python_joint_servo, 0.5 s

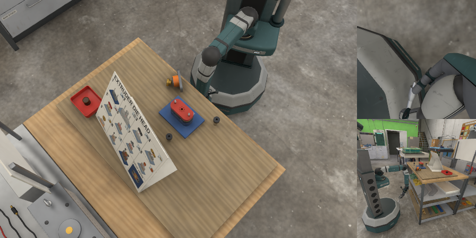R joints 22 79 101 27 -29, 281 -93 320, -88 4 -48, 47 23 -85, 17, tips 15 25 125, 15 70 125, 7 43 74. Torso joints 356. Base. Camera 1273 -66 2137, -38 -9 -92, -27 96 1
arm.servo_j([0.384, 1.377, 1.764, 0.467, -0.512])
arm.gripper.move(0.017)
arm.move_thumb(0.015, 0.025, 0.125)
arm.move_index(0.015, 0.070, 0.125)
arm.move_middle(0.007, 0.043, 0.074)
torso.move(0.356)
base.move(0.000, 0.000, 0.000)

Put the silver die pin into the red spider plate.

arm.servo_j([0.438, 1.349, 1.833, 0.314, -0.201])
